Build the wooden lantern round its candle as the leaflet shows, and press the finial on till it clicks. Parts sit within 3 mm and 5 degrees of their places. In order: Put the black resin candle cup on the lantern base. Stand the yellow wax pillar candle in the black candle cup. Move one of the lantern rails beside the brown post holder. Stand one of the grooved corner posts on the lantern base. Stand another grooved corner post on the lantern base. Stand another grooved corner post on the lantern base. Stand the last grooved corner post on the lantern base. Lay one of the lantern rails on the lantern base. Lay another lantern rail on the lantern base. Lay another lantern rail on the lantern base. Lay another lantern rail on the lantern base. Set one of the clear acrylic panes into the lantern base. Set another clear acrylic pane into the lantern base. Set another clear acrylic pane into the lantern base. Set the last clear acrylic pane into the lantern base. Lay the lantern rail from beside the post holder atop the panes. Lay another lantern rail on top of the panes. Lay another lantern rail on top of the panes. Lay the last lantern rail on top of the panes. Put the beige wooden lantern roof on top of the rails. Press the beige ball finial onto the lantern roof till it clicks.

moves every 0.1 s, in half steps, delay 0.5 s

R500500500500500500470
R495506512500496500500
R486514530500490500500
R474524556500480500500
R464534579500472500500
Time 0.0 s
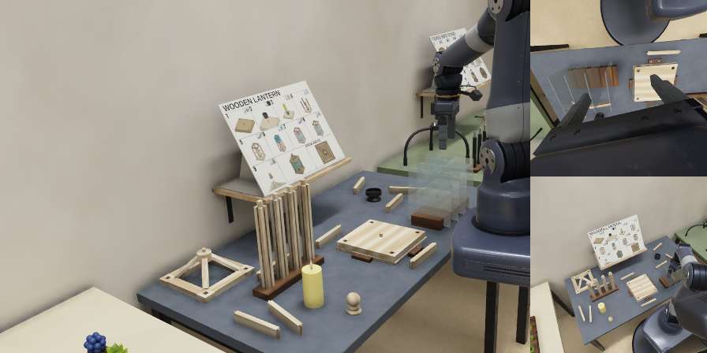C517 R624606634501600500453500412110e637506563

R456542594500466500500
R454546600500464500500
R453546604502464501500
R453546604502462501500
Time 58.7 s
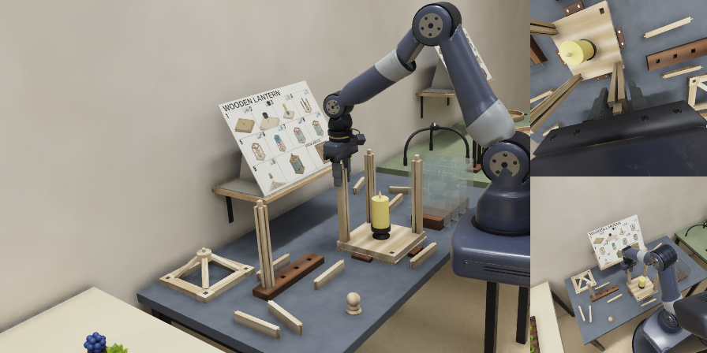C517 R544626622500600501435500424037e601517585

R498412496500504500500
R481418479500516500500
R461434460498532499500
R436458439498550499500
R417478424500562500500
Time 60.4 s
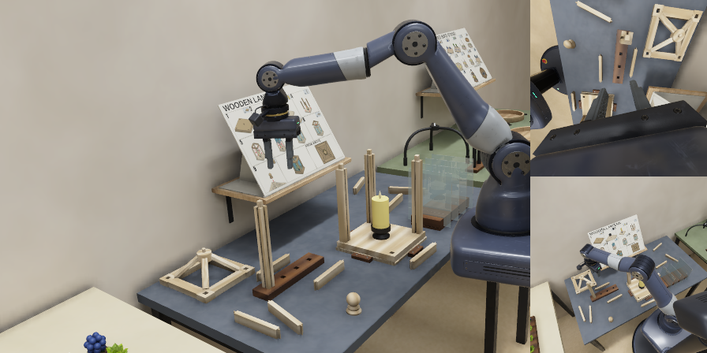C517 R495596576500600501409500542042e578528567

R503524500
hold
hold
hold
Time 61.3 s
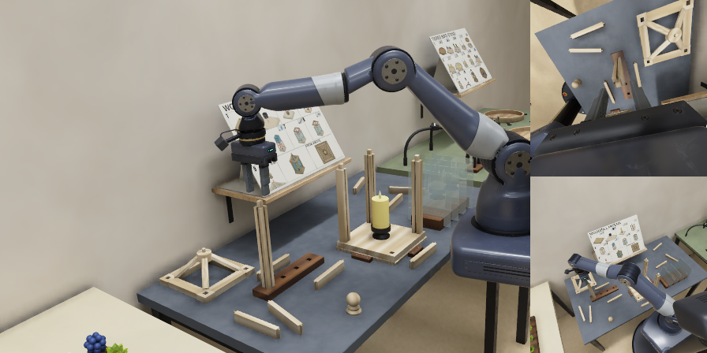C517 R485607567500600501424500565042e568538564

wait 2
R504522501
R506548502
R505570504
R503578503
R504566501
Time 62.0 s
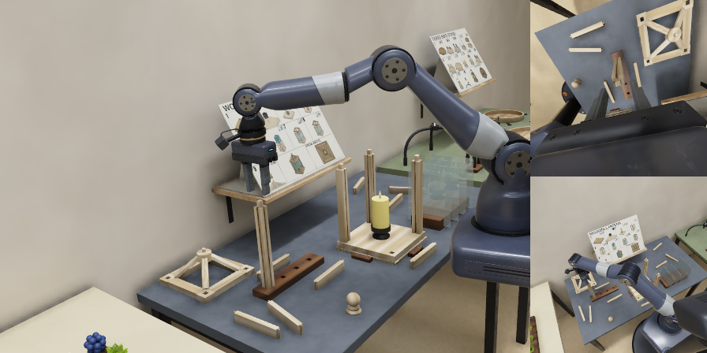C517 R485607567500600501424500565042e568538564

R503538500
R503516500
R502504501
hold
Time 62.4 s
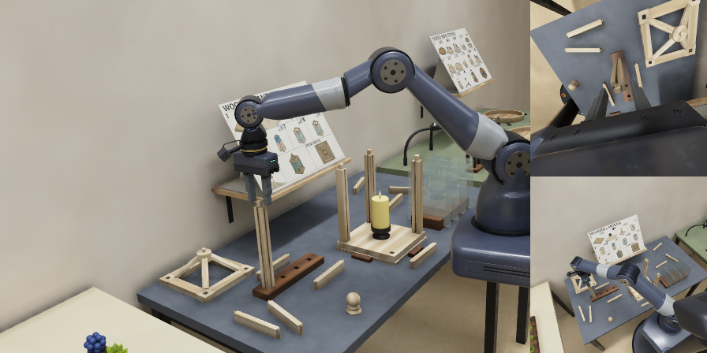C517 R485621567501600501424500565042e566540564

hold
hold
R504496501499500502460
R504498501499500502460
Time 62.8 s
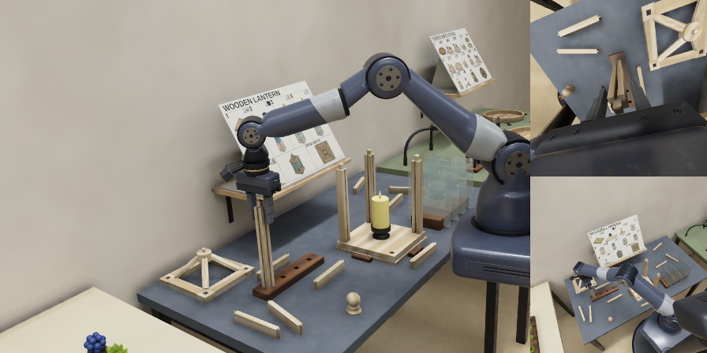C517 R485627567501600501424500565042e565542564

R503498500500500500463
hold
hold
hold
hold
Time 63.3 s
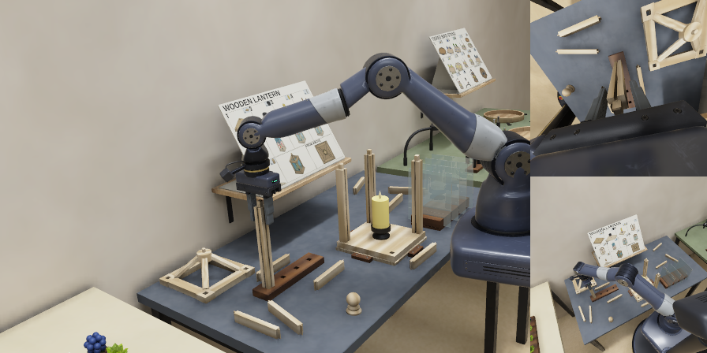C517 R486626567500600500424500565033e565541564

hold
R503476503
R506454502500498500500
R516442506500484503500
R532444511500468500500
R553456518500452500500
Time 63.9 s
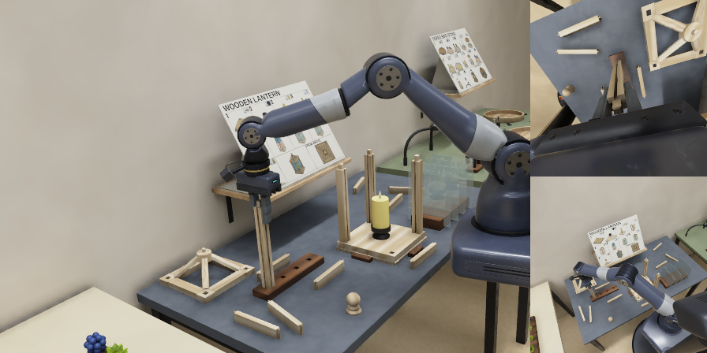C517 R485627567500600501424500565024e565542564

R565474522500436500500
R573486524500430500500
R573490524501428498500
R573492524501428498500
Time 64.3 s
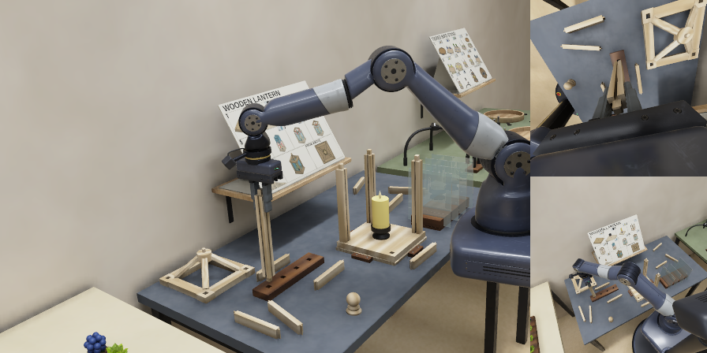C517 R489616568500600501417499555024e570536564

R573494524500426500500
R575494525498426499500
R575492525500426497500
R572494526501426498500
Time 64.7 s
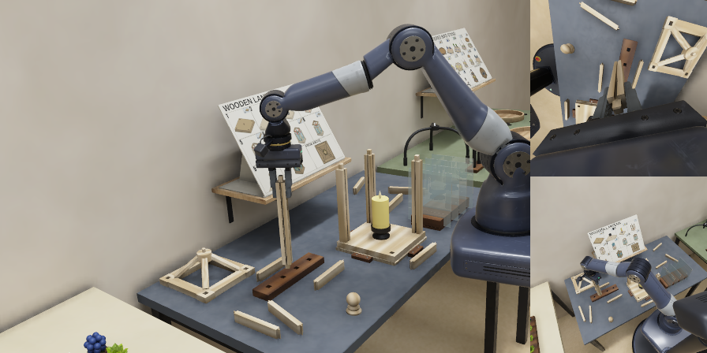C517 R505612574499600501400499500024e582525566

R572494526500426500500
R573494524500426500500
R573494524500428500500
R573492524501428498500
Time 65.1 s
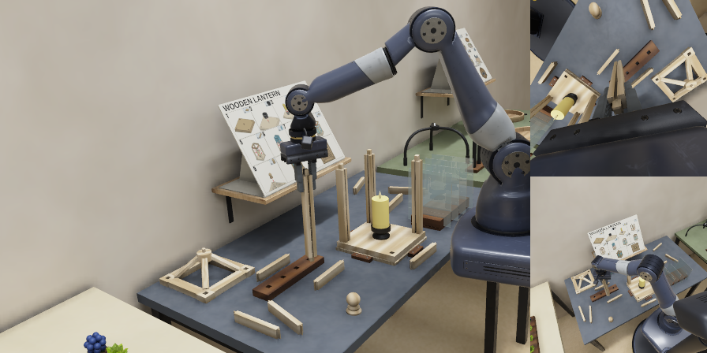C517 R522611579500600501416500446024e595517567

R573492524501426498500
R571494524500428500500
R572494526500426500500
R573494524501426498500
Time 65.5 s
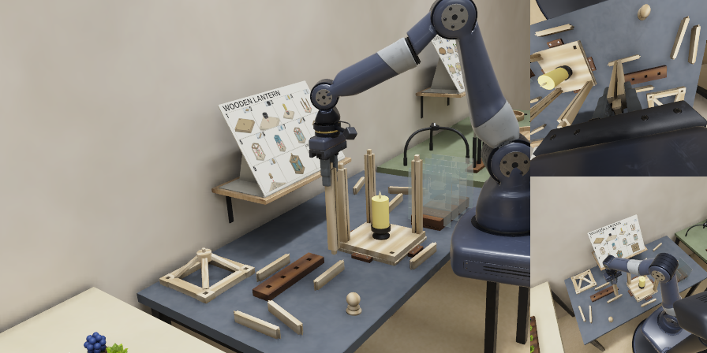C517 R535611584499600500451500413024e607512568

R572496523501428498500
R573496524500426500500
R572498526500428500500
R562514522501436498500
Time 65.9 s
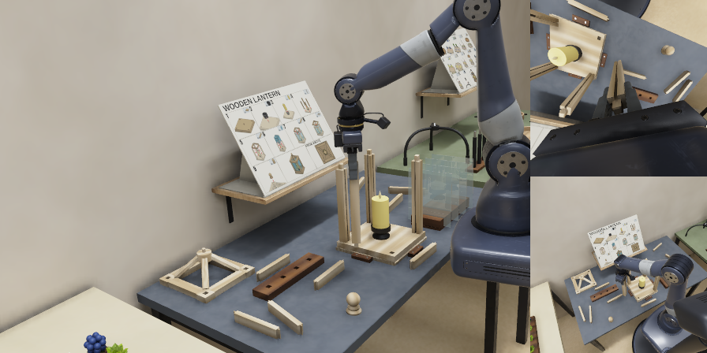C517 R553610590499600500513500401024e620508567

R547530515501450498500
R528540510501470498500
R512538505500488500500
R502524501500496500500
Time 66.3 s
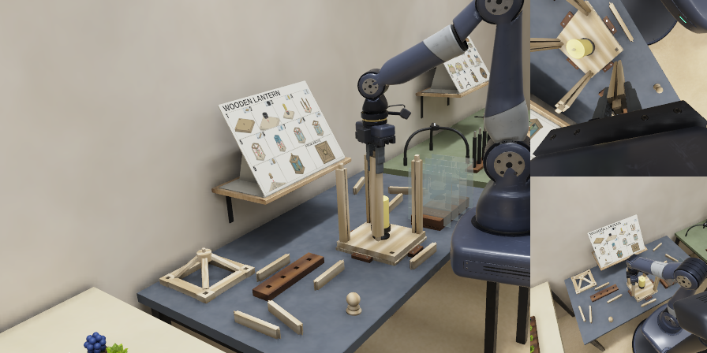C517 R567609594499600500557501418024e632506564

hold
hold
hold
hold
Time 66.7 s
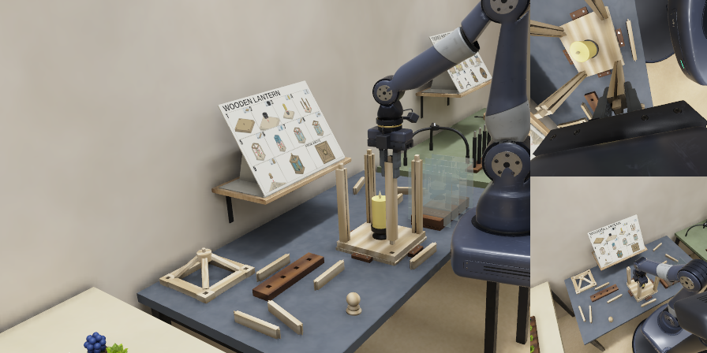C517 R574617597500600500576500435024e631506565

hold
hold
R500500500
R498502499
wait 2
R502498501
R502500501
R498506499
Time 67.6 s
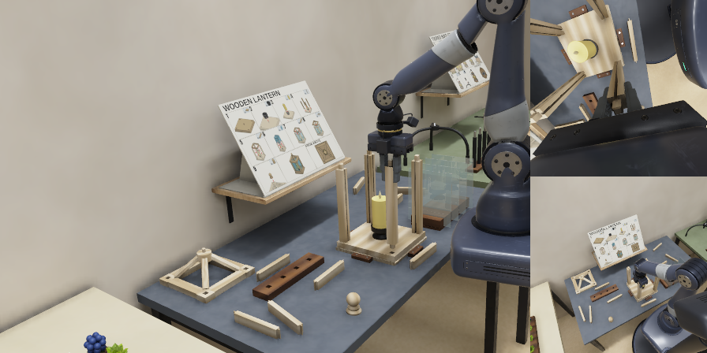C517 R574618597500600500576500435024e631507565

R497512497
R498514499
R500514500
R502516501
R502518501
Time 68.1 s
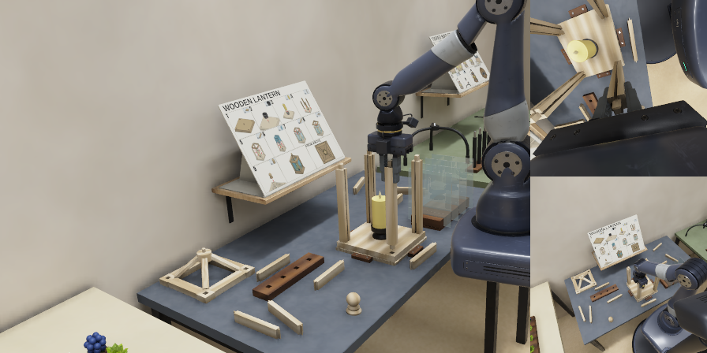C517 R573619596500600500576500435024e630507565

R500518500
R500516500
hold
hold
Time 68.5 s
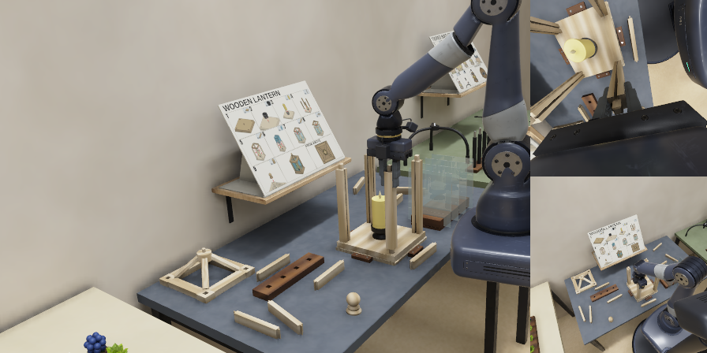C517 R573623596500600500576500435024e627507567

hold
R502504501500500500513
hold
hold
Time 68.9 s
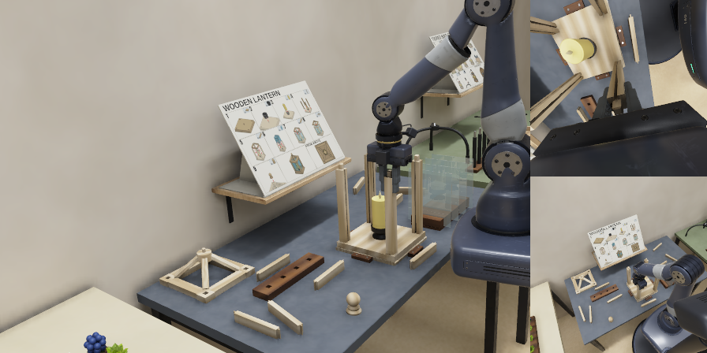C517 R573625596500600500576500435024e625507568

hold
hold
hold
R500478500
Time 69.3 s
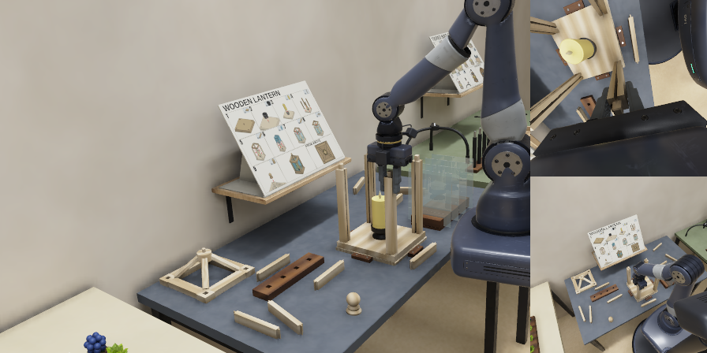C517 R573626596500600500576500435037e625507568

R500454500
R502430501
R503418500
R501426498
R500448500
R502472501
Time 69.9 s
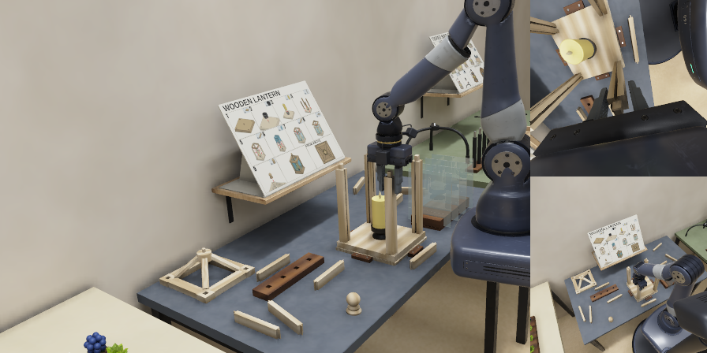C517 R573623596500600501576500435037e628507566

R502492501
hold
hold
hold
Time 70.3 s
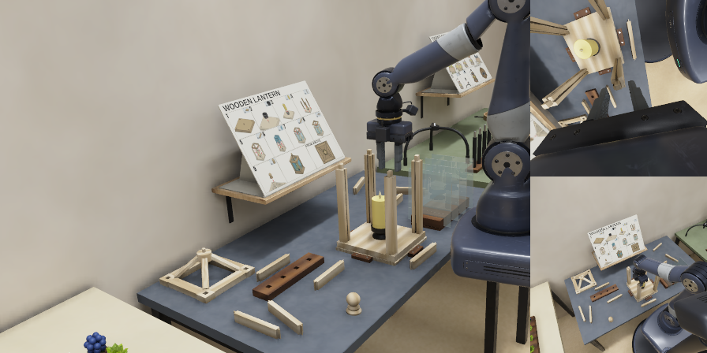C517 R573607596500600501576501435037e638506561

B500497499
B501488494
B501476488
B502463483
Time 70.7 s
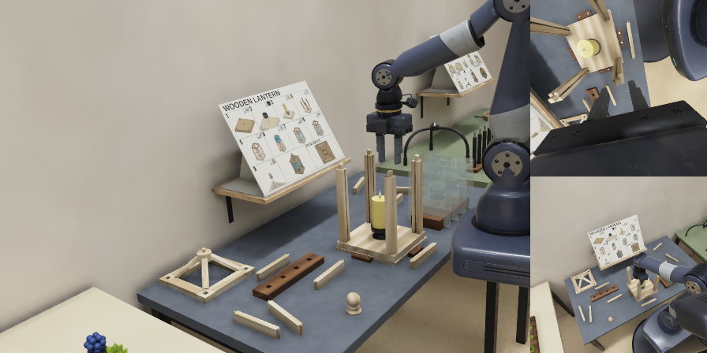C517 R573605596500600501576501435037e638506561

B502453479
B502445474
B502441472
B503439471
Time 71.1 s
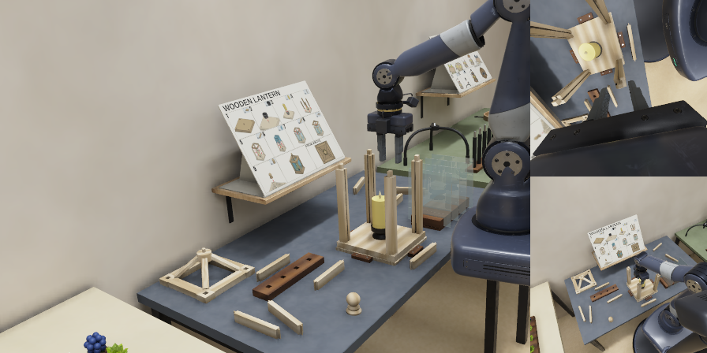C517 R578605605500600501575501433037e641506566

B503439471
B502442472
B502448475
B502456479
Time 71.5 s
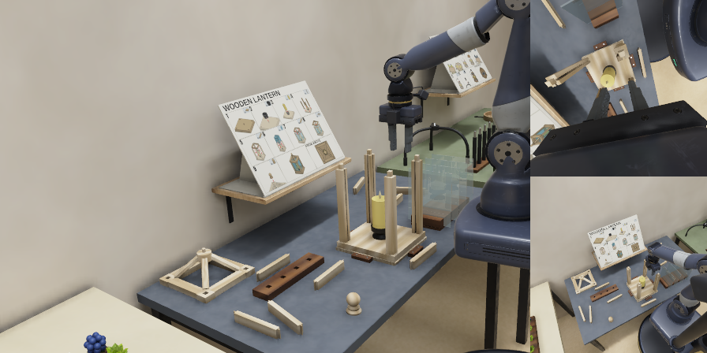C517 R591605629500600501570500428037e652506587

B502467484
B501479490
hold
hold
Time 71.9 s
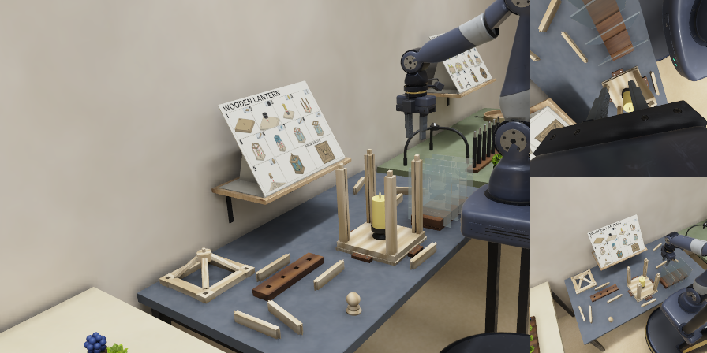C517 R611605659500600500563500422037e667506610

hold
hold
hold
hold
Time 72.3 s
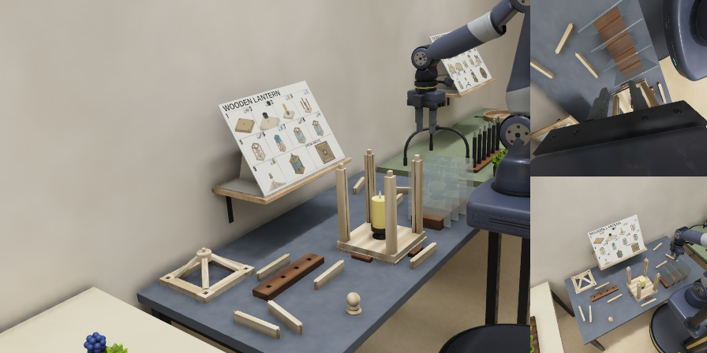C517 R617605667500600500561500421037e673506618

hold
R500514518500508500503
R498530539500518500500
R496548563500530500500
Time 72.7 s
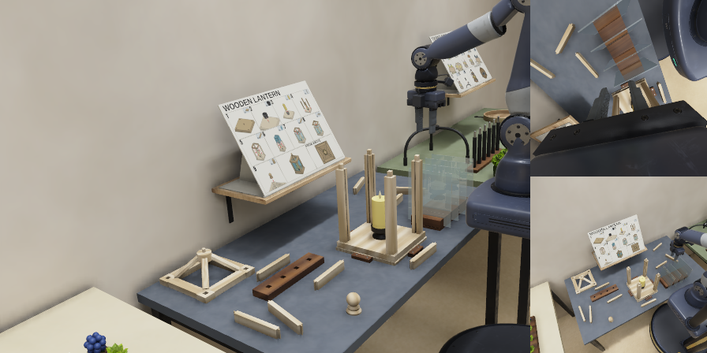C517 R617605666500600501561500421037e673506618

R494562580500540500500
R493572591500544500500
R493574596502544501500
R495574597502546501500
R495576597502548501500
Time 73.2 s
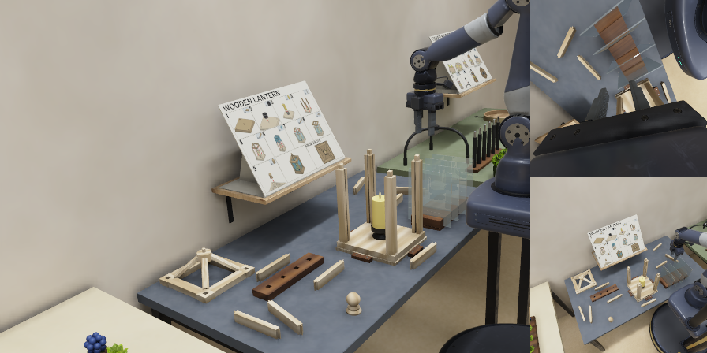C517 R616609672500600500553500415040e666507625

R495576597503546499500
R495574597501546498500
R495576597502546501500
R495580592502542501500
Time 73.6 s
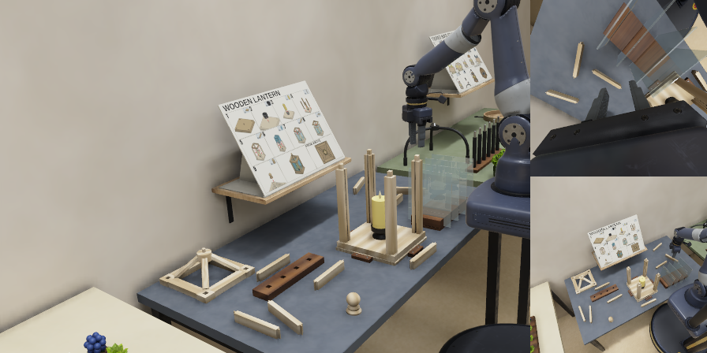C517 R615625692500600500523500403040e652512645

R496584572502534501500
R497586546502524501500
R498568521502512501500
R499546506
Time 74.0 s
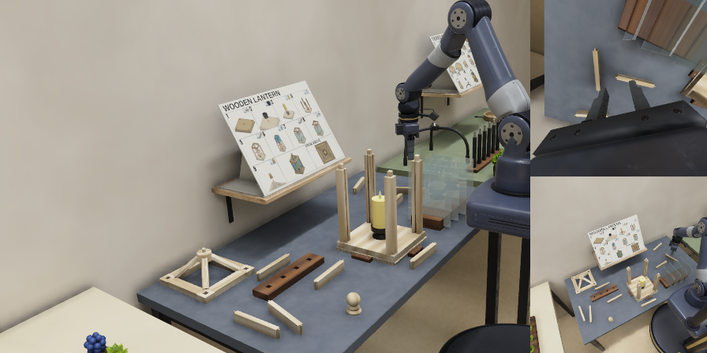C517 R613642713501600500487500401040e643525666

R500522500
R501506498
hold
hold
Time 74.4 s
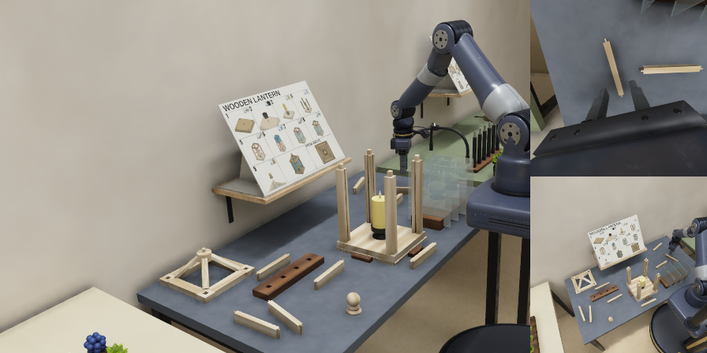C517 R612660727500600500465500406040e639539680

hold
hold
hold
R501496498
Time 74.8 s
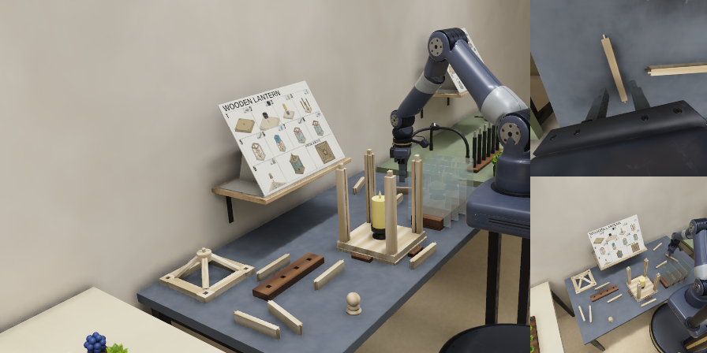C517 R612665727500600500465500406040e638541681

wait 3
R503526499500502500500
R503550499
R503552499500502500500
R501540498
R501522498
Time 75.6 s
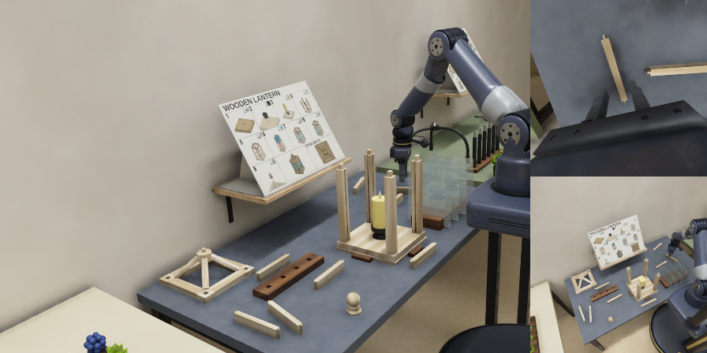C517 R612664727500600500465500406040e638540681

hold
hold
R501498498500500500460
hold
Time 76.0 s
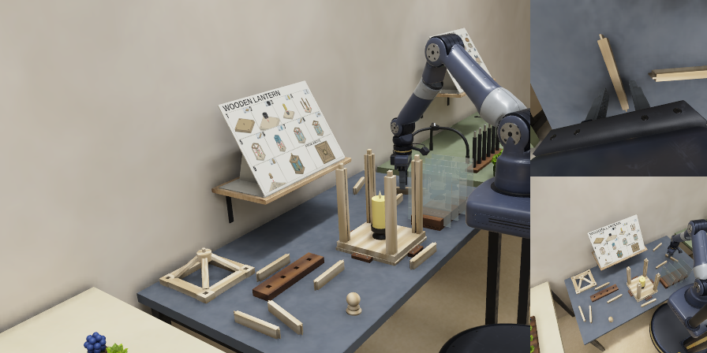C517 R612674727500600500464500407040e635547686

hold
hold
hold
hold
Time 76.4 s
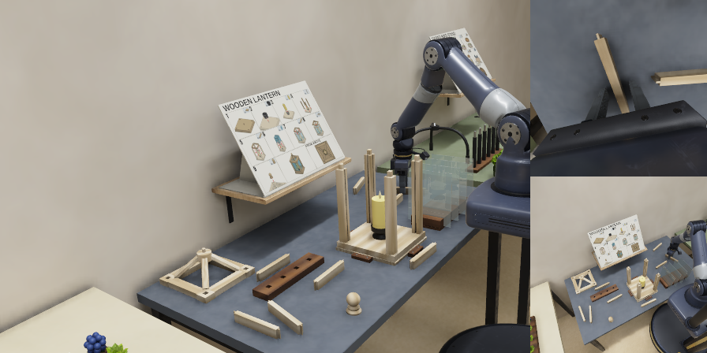C517 R612676727500600500464500407040e635548686

hold
hold
R503476499
R500448496
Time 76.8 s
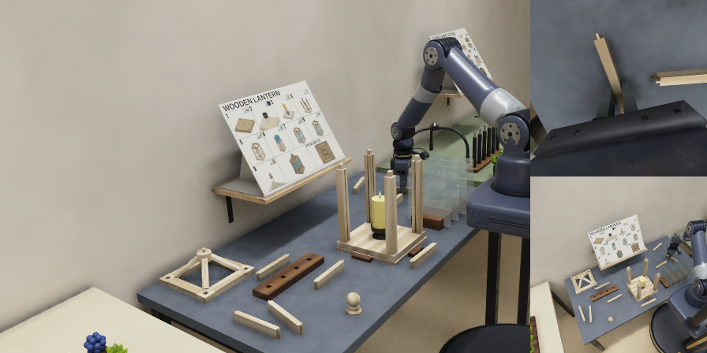C517 R612676727500600500464500407013e635548686

R488422476500502500500
R477406452
R468400432500504500500
R461406419500506500500
R456410414499506502500
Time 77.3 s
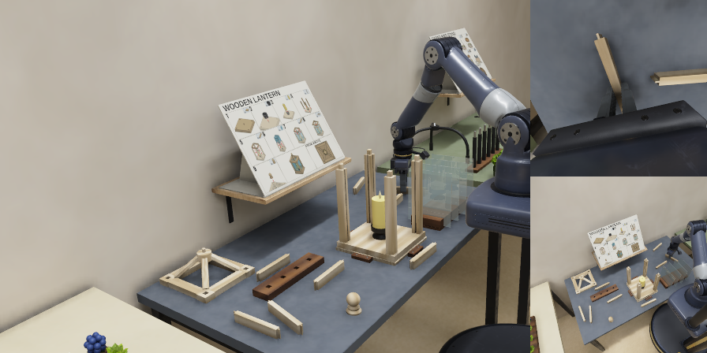C517 R612670727500600500464500407013e636544683

R456412412499506502500
R456412412499508502500
R454412411499508502500
R455420409499508502500
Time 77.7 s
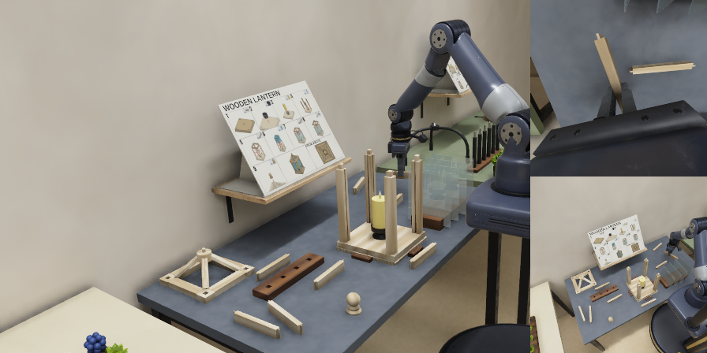C517 R607652716500600501461501408013e638528667

R452424405500508500500
R454426402498510499500
R454426397499510502500
R456430398499510502500
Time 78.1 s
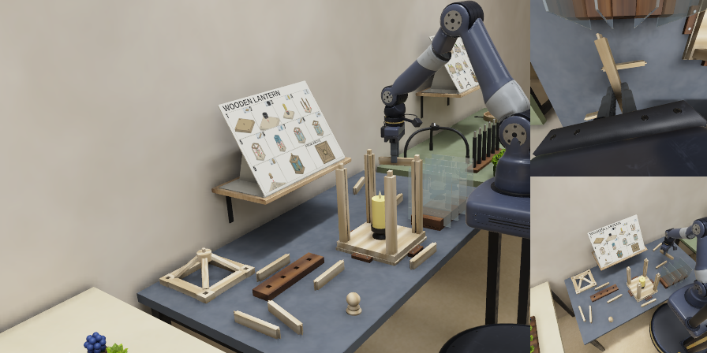C517 R597633696499600502456501410013e642517649

R455430396499510502500
R451438394499510502500
R448450392499510502500
R443464387499510502500
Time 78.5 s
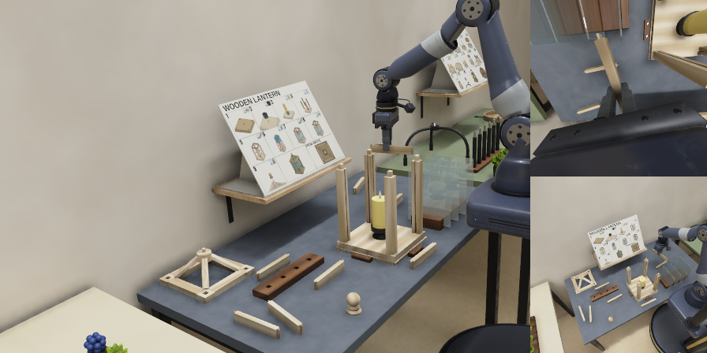C517 R585614673499600503449502414013e647511634

R441478384499508502500
R440484381499508502500
R441488384499508502500
R448506396499508502500
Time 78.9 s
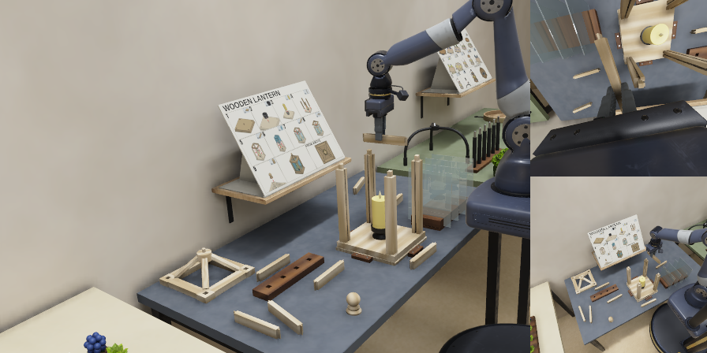C517 R576602652498600503444502417013e650509625

R456526414499506502500
R474538450499504502500
R491538482
R499524497
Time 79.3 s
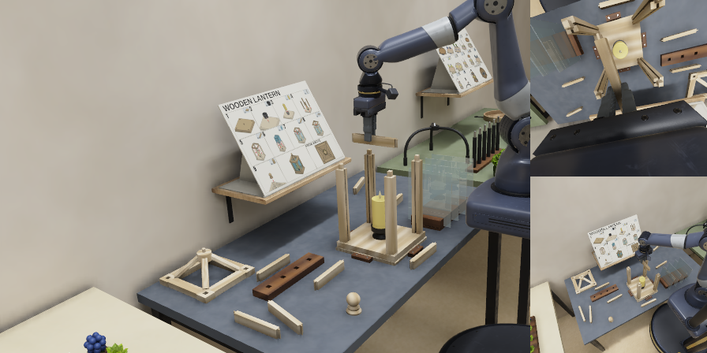C517 R564597627497600504438501421013e643511619

hold
hold
hold
hold
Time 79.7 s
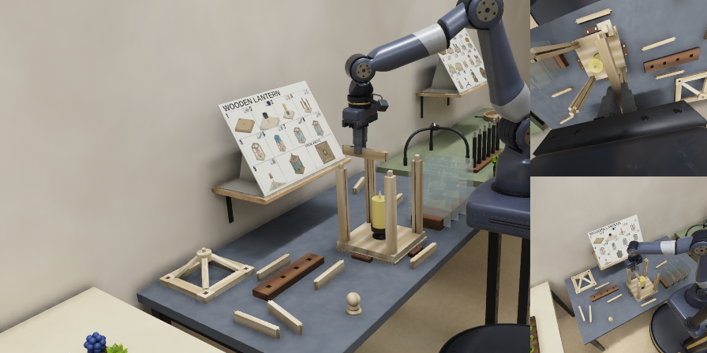C517 R556603612497600505435501424013e636514616

hold
hold
R503500504
hold
R503498504
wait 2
R502510501
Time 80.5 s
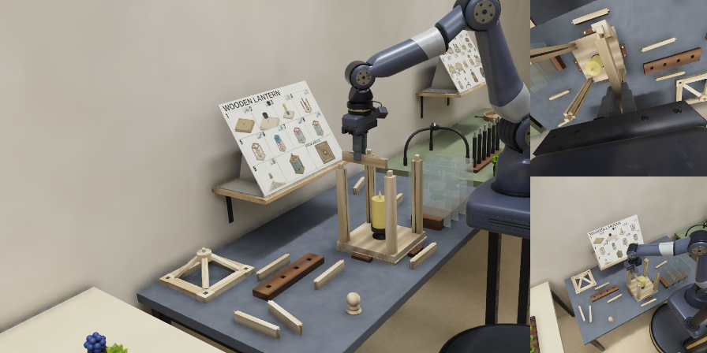C517 R556605612496600504435501424013e635514616

R501520503
R501522503
R502518501
R502514501
R502512501
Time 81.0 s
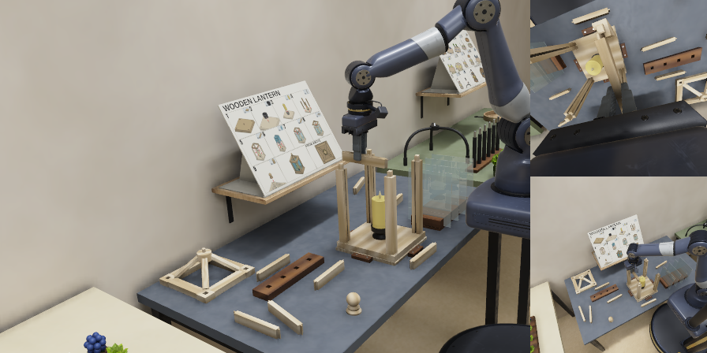C517 R556606612496600504435501424013e635514616

R504506500
R508502497
R505502498
R502506501
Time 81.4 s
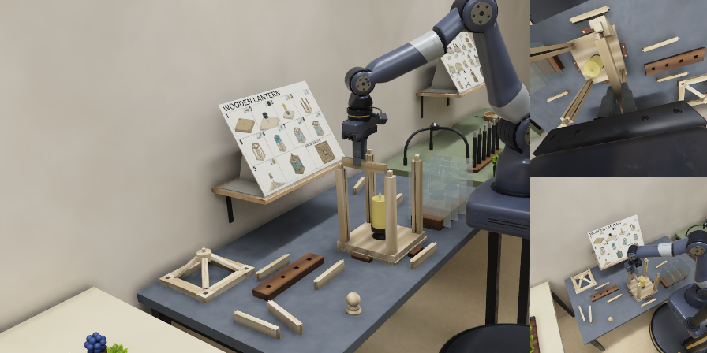C517 R556610612496600504435501424013e633515616

R501508503
R501508503
R502506501
hold
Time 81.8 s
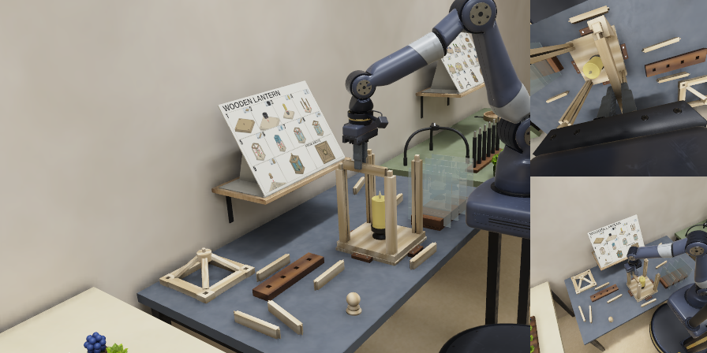C517 R556612612496600504435501424013e633515616

hold
hold
R504518502499500497500
R503544504500500496500
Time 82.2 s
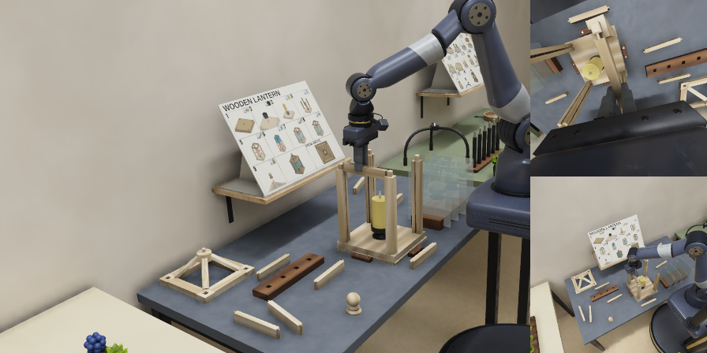C517 R556614612496600504435501424013e632516616

R501568503499500493500
R502582501500500491500
R502586501
R502588501501500498500
R502586501
